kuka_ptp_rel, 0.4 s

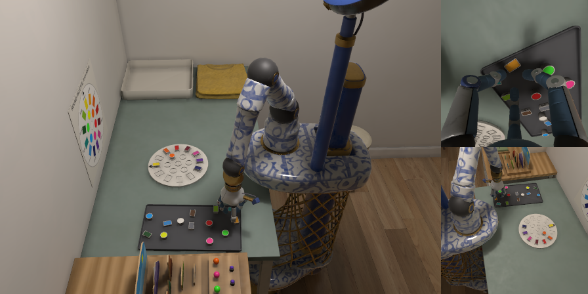R joints -56 32 -3 130 5 19 16, 271 275 55, 0 0 -100, 85 53 0, 34, tips 0 -25 147, 22 12 147, -22 13 146. Torso joints 575. Base. Camera 347 1234 1262, -3 -74 -67, -100 4 0

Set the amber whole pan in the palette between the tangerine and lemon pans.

PTP_REL {A1 -1.75, A2 1.67, A3 0.94, A4 -0.69, A5 -0.99, A6 -1.18, A7 -0.53}
GRIP(33.6)
